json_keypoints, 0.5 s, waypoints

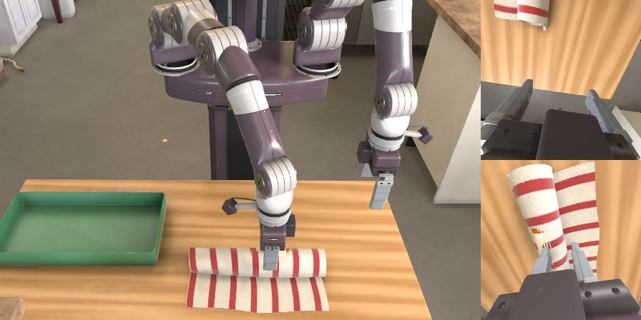R 544 58 935, 2 1 -100, 100 -1 2, 37. L 428 282 1035, 0 0 -100, -100 1 0, 94. Base. Camera 1166 -6 1705, -78 0 -63, -1 100 1
{"right": {"points": [542.1, 57.1, 1054.6, 515.6, 58.0, 934.2, 572.4, 57.6, 935.1]}, "left": {"points": [427.2, 282.6, 1155.3, 370.7, 282.5, 1035.1, 484.7, 281.9, 1035.5]}, "base": [0.0, 0.0, 0.000]}

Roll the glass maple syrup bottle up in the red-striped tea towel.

{"right": {"points": [438.1, 56.9, 1065.4, 438.1, 57.0, 942.1, 493.4, 56.2, 955.2]}, "left": {"points": [426.3, 281.9, 1156.0, 369.4, 282.0, 1036.0, 483.4, 281.2, 1036.0]}, "base": [0.1, -0.1, 0.000]}
